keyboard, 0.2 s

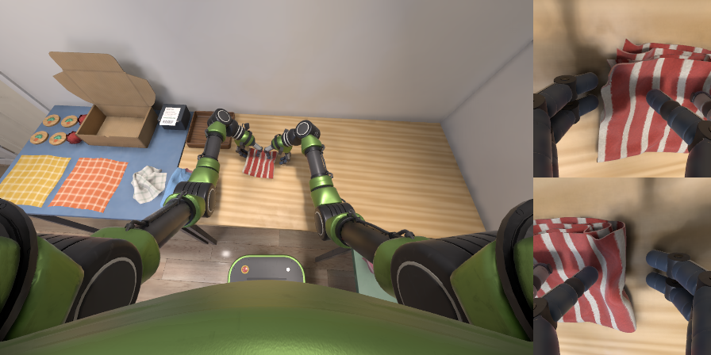R 42 803 507, -20 98 0, 96 19 -20, 45, tips 0 -32 146, 12 31 147, -12 30 147. L -73 803 533, 19 98 0, 96 -19 -19, 45, tips 0 32 145, 12 -30 146, -12 -30 147. Base. Head 0 63. Camera 829, 0 89 45, 100 0 0

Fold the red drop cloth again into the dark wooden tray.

R> d4 s1 l2 x1 index 0 -1 0 L> a3 j2 x1
